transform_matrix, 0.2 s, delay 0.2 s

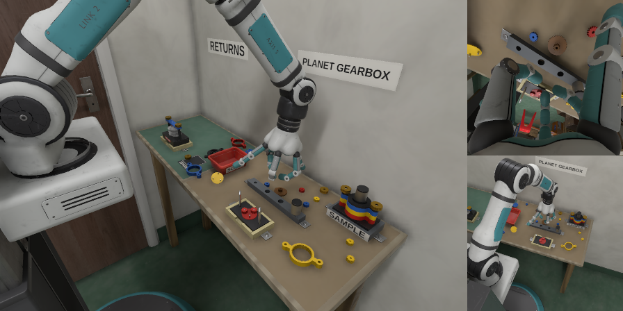R 546 -111 86, -18 5 -98, -37 -93 2, 26, tips 0 -21 133, 109 -35 133, 12 17 133, -12 17 133, -111 -36 131. Base. Camera 106 -549 511, 49 72 -50, 82 -57 -2
matrix: 0.913 -0.365 -0.181 0.546 -0.362 -0.931 0.054 -0.111 -0.188 0.017 -0.982 0.086; gripper: 0.026; thumb: 0.000 -0.021 0.133; index: 0.109 -0.035 0.133; middle: 0.012 0.017 0.133; ring: -0.012 0.017 0.133; little: -0.111 -0.036 0.131
base: 0.000 0.000 0.000

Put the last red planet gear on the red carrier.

matrix: 0.957 0.271 -0.108 0.584 0.276 -0.961 0.034 -0.123 -0.094 -0.063 -0.994 0.110; index: 0.111 -0.036 0.130; middle: 0.013 0.018 0.133; little: -0.113 -0.037 0.129
